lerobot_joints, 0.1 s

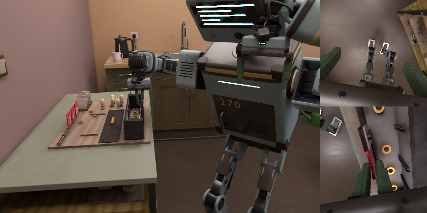R joints -49 61 93 139 97 -104 -22, 223 -482 115, 0 0 -100, 67 -74 0, 12. L joints 146 35 -73 102 122 -115 78, 401 161 354, 0 0 -100, 0 -100 0, 110. Torso joints 385. Base. Camera 1127 391 546, -73 -60 -34, -63 78 -3
{"right_j1.pos": -49.0, "right_j2.pos": 60.6, "right_j3.pos": 92.9, "right_j4.pos": 138.8, "right_j5.pos": 96.5, "right_j6.pos": -103.8, "right_j7.pos": -22.3, "right_grip.pos": 11, "left_j1.pos": 146.2, "left_j2.pos": 35.5, "left_j3.pos": -73.0, "left_j4.pos": 102.5, "left_j5.pos": 122.1, "left_j6.pos": -114.9, "left_j7.pos": 77.8, "left_grip.pos": 100, "t1.pos": 384.9, "forward.pos": 0.0, "left.pos": 0.0, "turn_left.pos": 0.0}

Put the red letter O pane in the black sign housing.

{"right_j1.pos": -47.9, "right_j2.pos": 65.6, "right_j3.pos": 95.7, "right_j4.pos": 132.0, "right_j5.pos": 98.2, "right_j6.pos": -107.3, "right_j7.pos": -23.8, "right_grip.pos": 22, "left_j1.pos": 146.2, "left_j2.pos": 35.4, "left_j3.pos": -73.0, "left_j4.pos": 102.4, "left_j5.pos": 122.0, "left_j6.pos": -114.9, "left_j7.pos": 77.8, "left_grip.pos": 100, "t1.pos": 385.0, "forward.pos": 0.0, "left.pos": 0.0, "turn_left.pos": 0.0}
